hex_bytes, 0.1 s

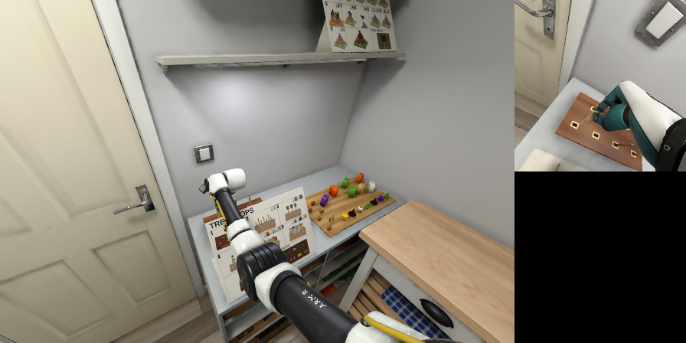R -167 572 602, -12 99 -7, -49 0 87, 0, tips 16 39 125, 17 52 126, 6 45 62, -10 43 55, -22 41 51. Base. Head -23 33. Camera 759, 0 55 84, 100 0 0

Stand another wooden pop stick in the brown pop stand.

800800800800800800FFF800800800800800800800800800800800800800800800800800800800800
